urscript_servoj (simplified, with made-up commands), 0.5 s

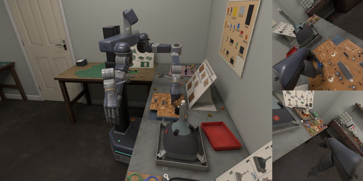R joints 96 37 -18 112 23 -109 -2, 202 -601 915, 0 0 -100, 50 -86 0, 96, tips 15 -12 123, 21 106 124, 4 106 125, -13 107 122, -28 104 102. L joints -4 85 -104 70 95 -38 -7, 439 -199 812, -1 -1 -100, -18 98 -1, 7, tips 16 -32 124, 15 -63 125, 7 -45 63, -10 -43 56, -22 -42 50. Torso joints 494. Base. Camera 600 -1223 1443, -35 82 -46, 93 37 -6
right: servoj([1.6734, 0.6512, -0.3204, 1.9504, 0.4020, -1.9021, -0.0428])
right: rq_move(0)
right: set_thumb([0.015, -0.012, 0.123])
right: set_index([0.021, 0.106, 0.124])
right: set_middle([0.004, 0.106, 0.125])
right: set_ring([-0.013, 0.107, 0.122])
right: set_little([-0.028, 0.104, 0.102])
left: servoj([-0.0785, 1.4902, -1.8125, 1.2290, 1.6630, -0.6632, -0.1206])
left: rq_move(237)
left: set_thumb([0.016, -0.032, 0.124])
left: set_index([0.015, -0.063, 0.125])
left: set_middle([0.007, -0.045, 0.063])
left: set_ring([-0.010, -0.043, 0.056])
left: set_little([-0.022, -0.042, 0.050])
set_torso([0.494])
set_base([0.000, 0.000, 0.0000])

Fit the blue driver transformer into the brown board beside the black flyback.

right: servoj([1.6740, 0.6495, -0.3210, 1.9501, 0.4012, -1.9001, -0.0439])
left: servoj([-0.0917, 1.4656, -1.8329, 1.2062, 1.6553, -0.6311, -0.1296])
left: rq_move(255)
left: set_thumb([0.016, -0.047, 0.120])
left: set_index([0.017, -0.049, 0.121])
left: set_ring([-0.010, -0.042, 0.056])
set_base([0.000, 0.000, -0.0004])
